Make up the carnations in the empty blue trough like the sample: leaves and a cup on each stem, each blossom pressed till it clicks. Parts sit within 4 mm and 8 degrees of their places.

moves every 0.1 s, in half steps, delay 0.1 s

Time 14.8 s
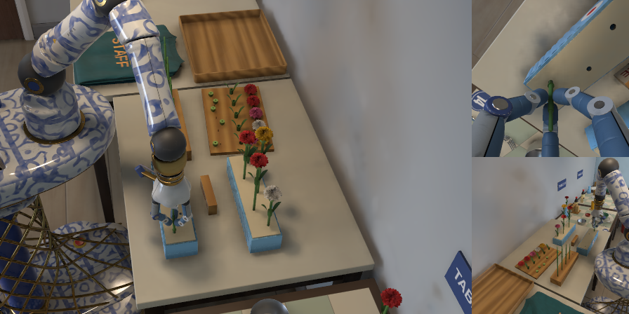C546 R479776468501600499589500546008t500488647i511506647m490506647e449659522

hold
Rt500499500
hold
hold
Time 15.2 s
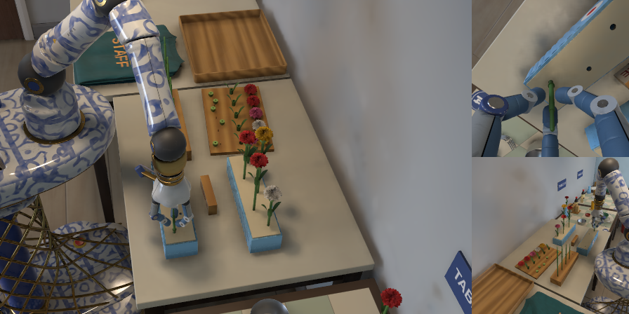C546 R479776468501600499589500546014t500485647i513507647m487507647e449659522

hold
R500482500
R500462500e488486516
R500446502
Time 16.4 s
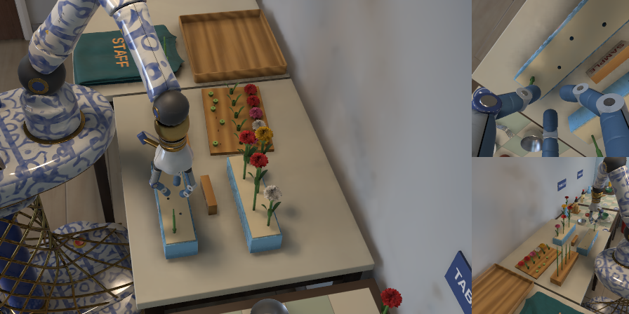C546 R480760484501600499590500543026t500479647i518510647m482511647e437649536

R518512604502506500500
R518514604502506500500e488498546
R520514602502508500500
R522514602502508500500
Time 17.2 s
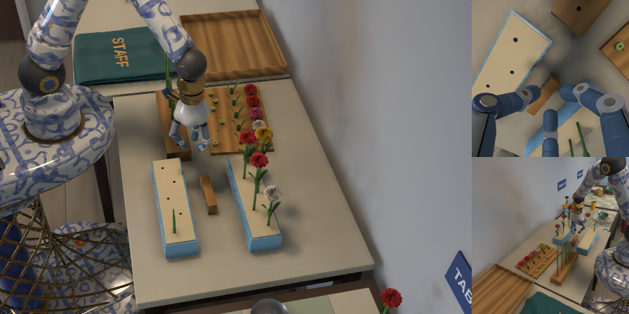C546 R488766526501600499595500532026t500479647i518510647m482511647e433649553

R528518600502508500500
R528518600502508500500
R530516600502508500500e508526556
R530516600502508500500
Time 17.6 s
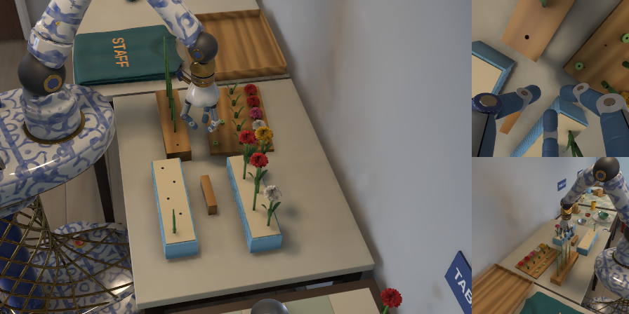C546 R494770548500600499597500526026t500479647i518510647m482511647e435653564

R530518602502508500500
R532520600502508498500
R532520598500508498500
R532520598500506500500
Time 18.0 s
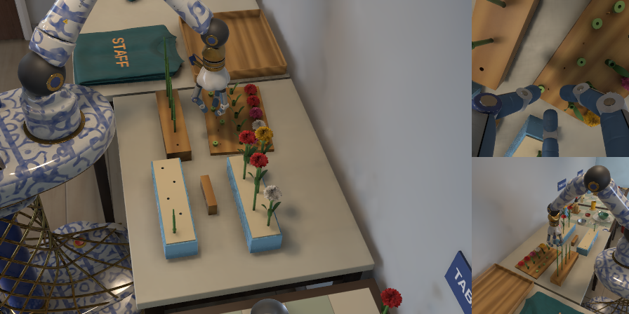C546 R500774570500600500598500520026t500479647i518510647m482511647e437661576

R534520598502506500500
R534522592502506498500
R532522586502506498500
R526520568
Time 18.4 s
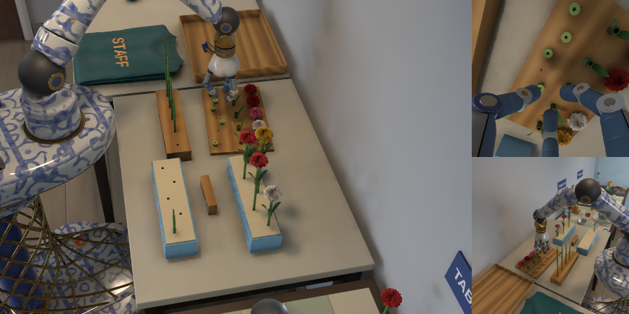C546 R507779591499600499599501515026t500479647i518510647m482511647e440671586

R520520548
R512524526e508528516
R504526508
R502518500
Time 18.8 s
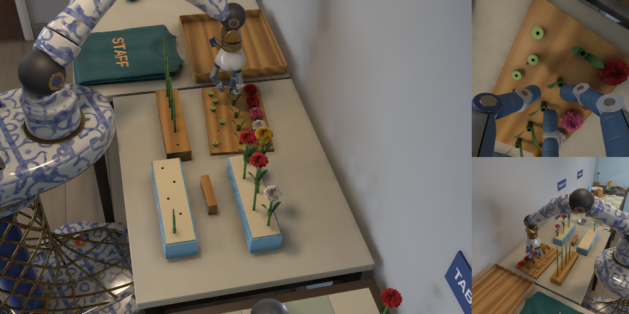C546 R511784603500600500599500513026t500479647i518510647m482511647e443679591

hold
hold
hold
R496512500
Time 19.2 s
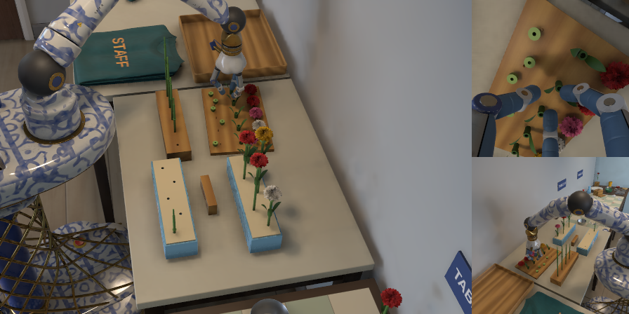C546 R511786603500600500599500514026t500479647i518510647m482511647e443680591

R496526500
R502534502
R508536502500502500500t500503500i497499500m502499500
R514532502t500503499i497498499m503498499
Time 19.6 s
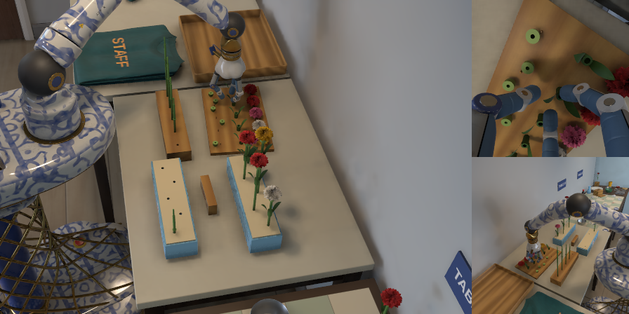C546 R512793603500600500599500513026t500479647i518510647m482511647e445684592

R514528502t500504499i495497498m505497498
R512520502t500501500i500499500m500499500
R510514500t500503499i497498499m503498499
Rt500501501i500500501m500500501
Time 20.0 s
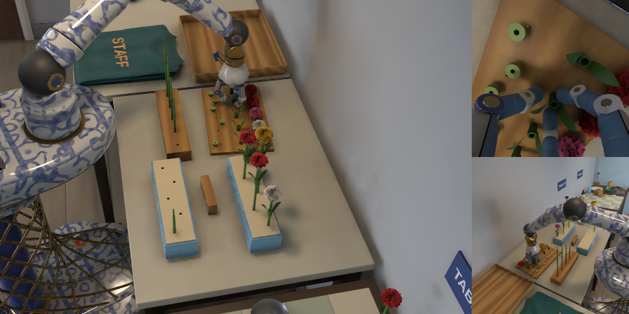C546 R514797604500600500599500513019t500482646i515508646m485508646e448688592

R502504500t500504501i497499501m503499501
Rt500503501i497499501m503499501
Rt500505500i496498500m504498500
Rt500506500i495497500m504497500
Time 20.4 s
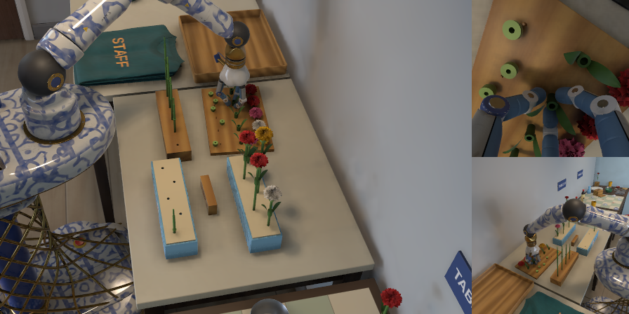C546 R515798603500600500599500513013t500486647i513507647m487508647e449689592

Rm504497500
Rt500502499i497498499m503498499
Rt500503497i495497496m506497496
R500496500
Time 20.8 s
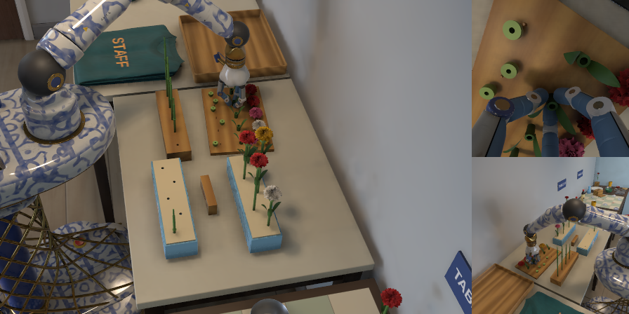C546 R515798603500600500599500513009t500488647i511506647m489506647e449689592

R500482498m505498497
R498462492m504498498
R492448472500498500500
R486442450
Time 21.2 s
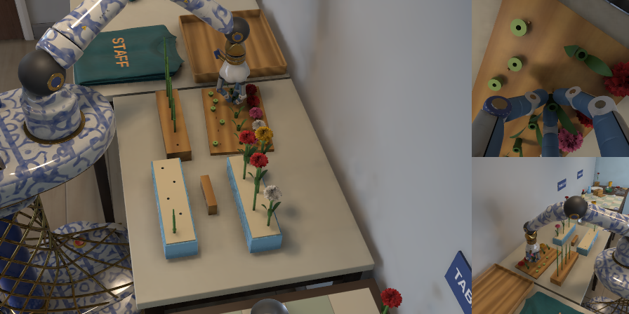C546 R514793602500600500599500513008t500489646i511506646m489506646e448686592

R480442426e478440472
R476448410
R472454402498498502500
R472460398
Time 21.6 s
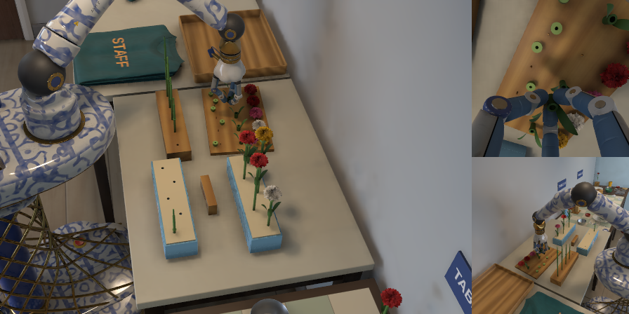C546 R509780583500600500599499514008t500489646i511506646m489506646e442670583

R472466396500498500500
R472468396500498500500
R472470394498498502500
R472470396498498502500
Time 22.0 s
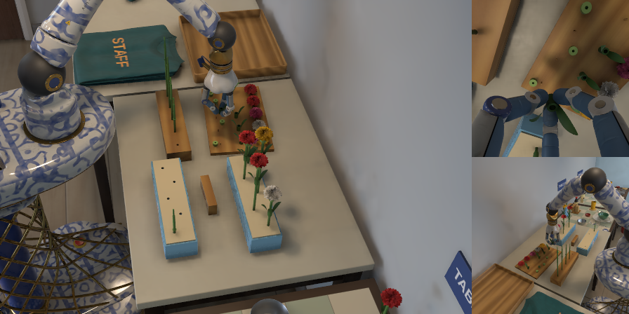C546 R504773564501600501599499516008t500489646i511506646m489506646e440662574

R472472396
R472474394498498502500e490476456
R472476396e492480458
R472476396500498500500e494480456
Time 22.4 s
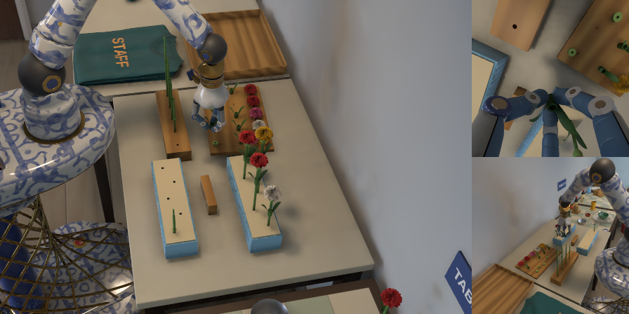C546 R498768541500600500598500517008t500489646i511506646m489506646e438655563

R472478394500498500500i495499498
R470480396
R472478396498498502500
R472478396
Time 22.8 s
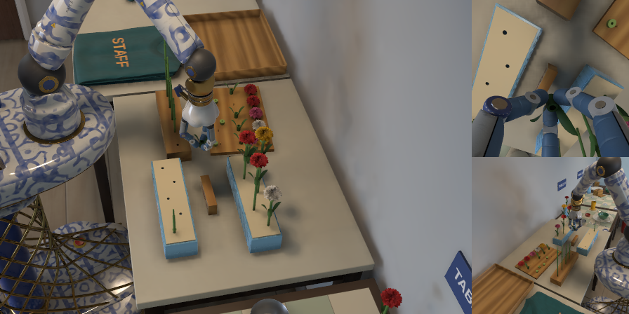C546 R492763518500600501598499518009t500489646i511507646m489506646e437651553

R472480394498498500500
R472482394
R472484394498498500500i496498498m505498497
R472484394
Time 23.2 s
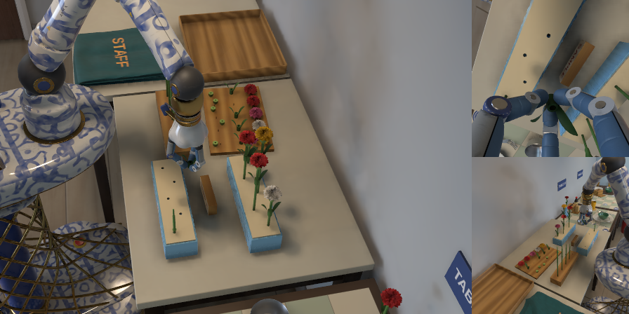C546 R486758495501600500598499520009t500489646i511507646m489506646e437650542

R472488398
R474490406500498500500
R478496422e520516466
R484504442e520516476
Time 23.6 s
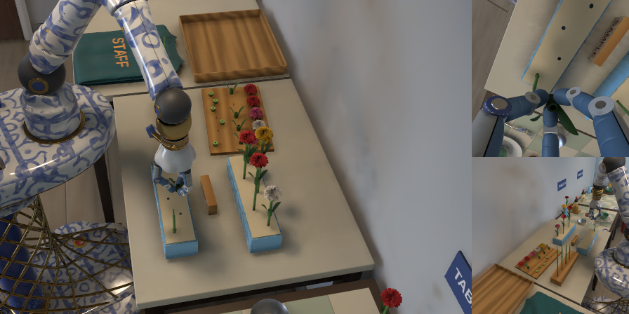C546 R480756472500600501598499522009t500489646i511507646m489507646e441652530

R494514470e516512484
R498524488
R500518498
hold
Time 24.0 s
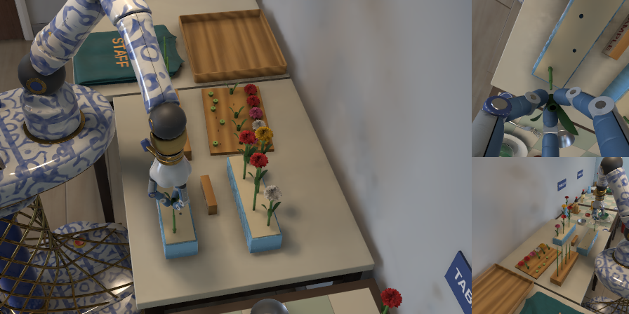C546 R479760468500600501598499521009t500489646i511507646m489507646e444654528

hold
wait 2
R500502500
R498506500
R498508500
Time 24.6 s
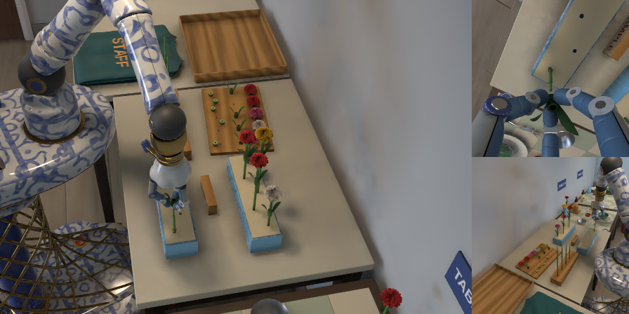C546 R479760468500600500598499521009t500489646i511507646m489507646e444655528

R500510500
R500510500
R500508500500498500500
R500508500
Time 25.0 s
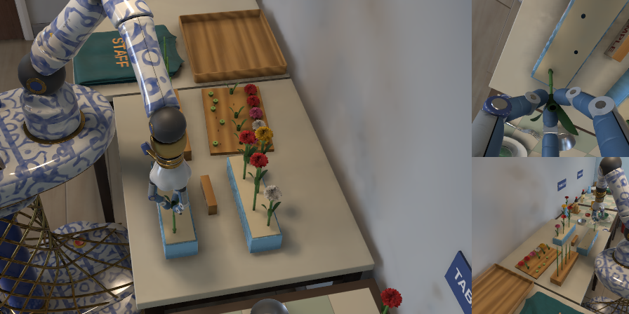C546 R479762468500600500598500522009t500489646i511507646m489507646e445655527

R500508500
R500506500
R500506500
R500508500
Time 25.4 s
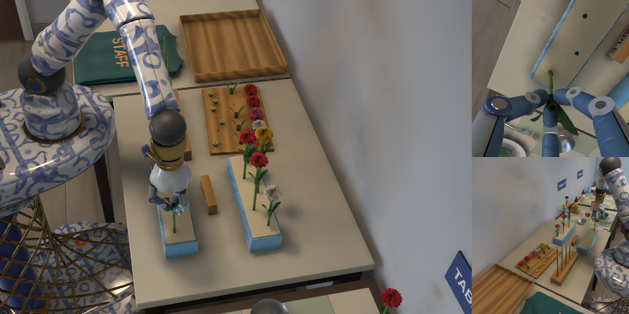C546 R479764468500600500597500522009t500489646i511507646m489507646e446656527

R500510500
R500510500
R502510500t500502500i495497498m506498498
R502512500500500498500
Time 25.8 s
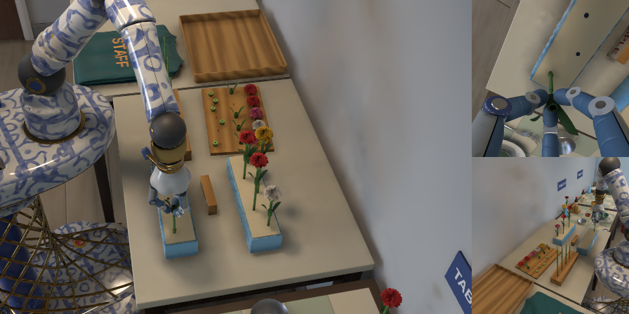C546 R479766468500600500597500522009t500489646i511507646m489507646e447657526

R500512500
R500510500
R500510502
R500512500
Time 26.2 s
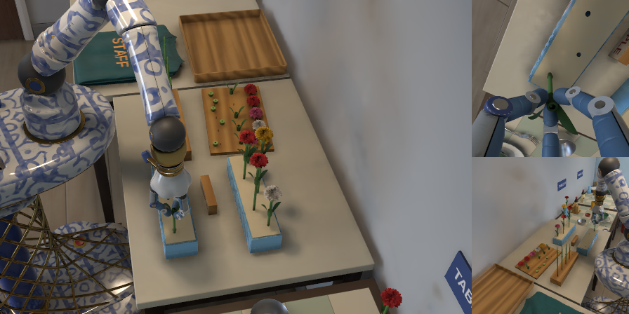C546 R479769468501600500597499522009t500488647i511506647m490507646e447657525

R500512500
R498510500500500496500
R498510500500500494500
R498510500502500494500
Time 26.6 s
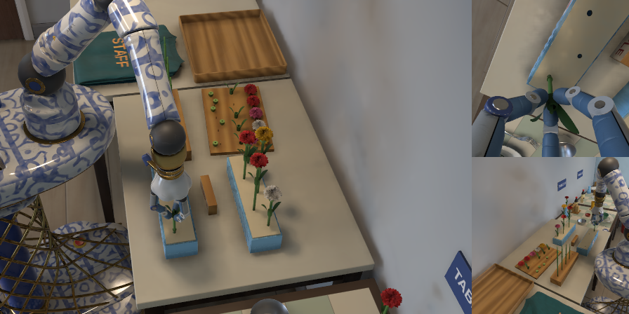C546 R479771468502600500597498522008t500488647i511506646m490507646e448658525

R500510500502500494500
R500506500
R498502500
hold
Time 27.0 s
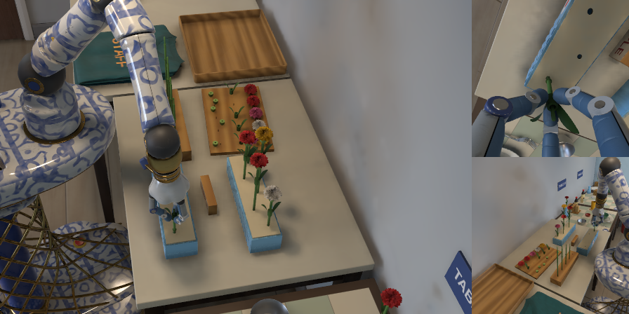C546 R479773468506600501597494522008t500488647i511506647m490507646e447658523

hold
R500512500
R500526500500500498500
R498534500
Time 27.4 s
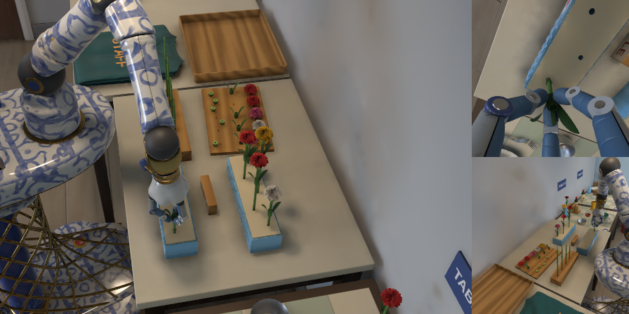C546 R479776468507600502597493522008t500488647i511506646m490507646e448659521

R498536500
R498532500t500503498i494499497m504498497
R500526500t500502499i495499498m503498498
R500514500t500501500i499500500m501499500
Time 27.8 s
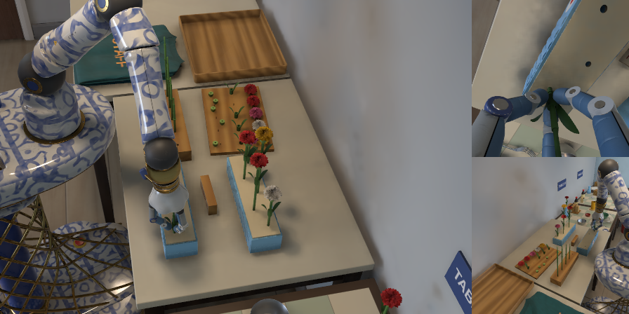C546 R479783468507600502597493522008t500489646i511506646m489507646e451662519

R500506500t500499500i501500500m500501500
R500502500t500498500i502500500m499501500
Rt500497500i502501500m499501500
Rt500497500i503501500m498502500
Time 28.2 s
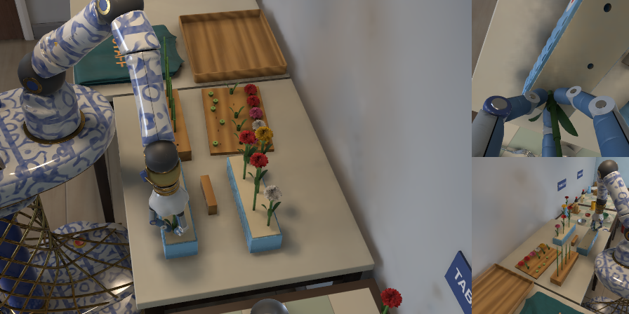C546 R479784468507600502597493522011t500487647i512507647m488507646e451662518

Rt500494500i505503500m495503500
Rt500493500i506503500m494503500
hold
Ri503502500
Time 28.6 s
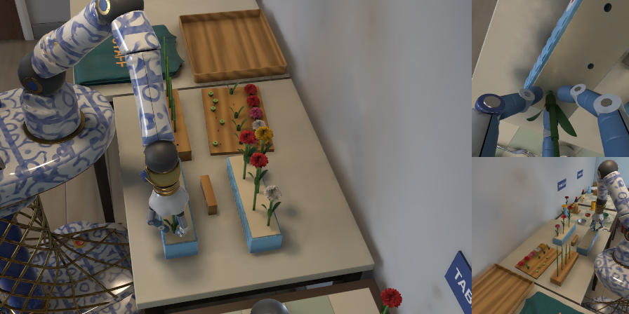C546 R479784468507600502597493522023t500481647i517509646m484510646e451662518

Ri501501500
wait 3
R498496500
R490484498
R482468496500500502500
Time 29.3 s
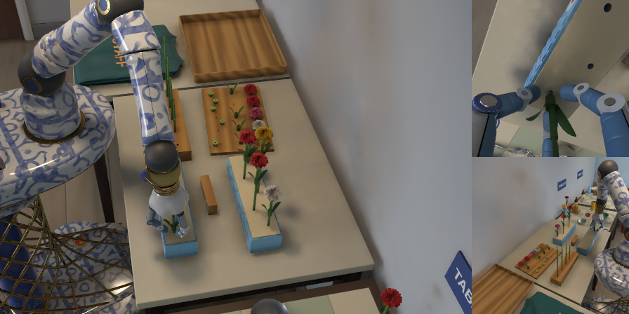C546 R478783468507600502597493522027t500479647i519510647m482511646e450661519

R480456496500500504500
R484452498498500504500
R492444498498500504500e482480528
R498436500t500502500i498499500m502499500
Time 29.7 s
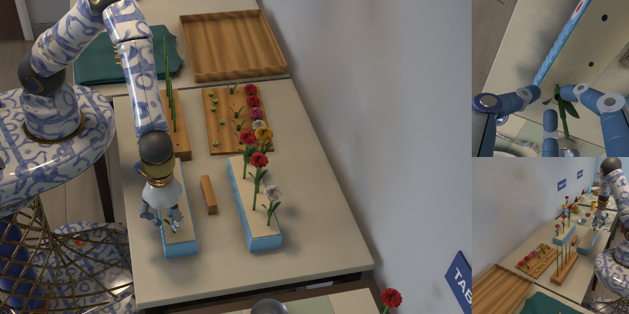C546 R475775467505600501597495522027t500479647i519510647m482511646e446657521

R502428506500506502500t500504499i496498499m504498499
R502422514502510502500t500502500i498499500m501499500
R506436536502512502500t500503499i497498499m503498499
R512458556500512502500t500499500i500500501m499500500
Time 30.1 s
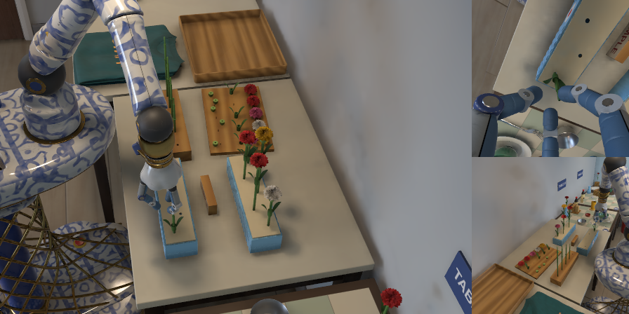C546 R475758469504600501598496518021t500481647i516509646m484509646e438650530

R516482580500516502500
R520498598502520502500m499501501
R522512606502522502500
R522520608502522502500e486496550
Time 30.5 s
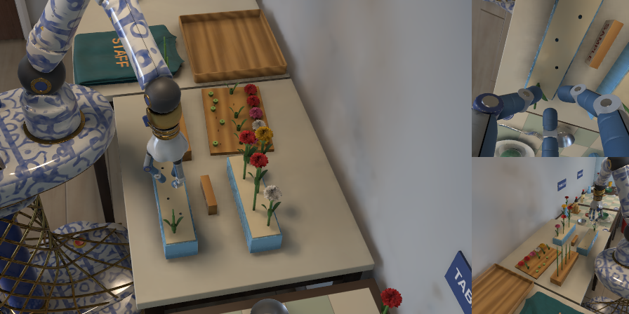C546 R478754485503600500600497507022t500481646i516509647m484509646e432647537

R520524608502522500500e490500550
R520526606502524500500
R520526606502526500500
R522526606502526502500
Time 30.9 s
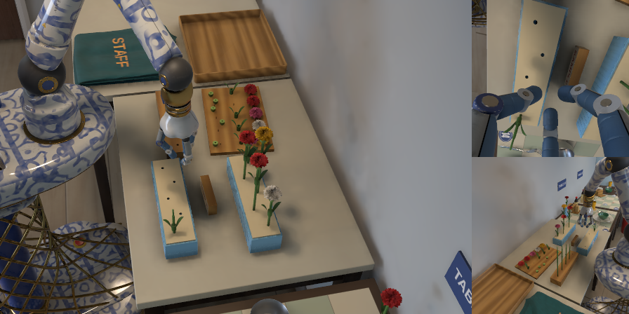C546 R482759508502600500599498490022t500481646i516509647m483510647e430647548

R520528606502526502500
R522528606502526500500
R520528606502524500500
R520528606500524500500
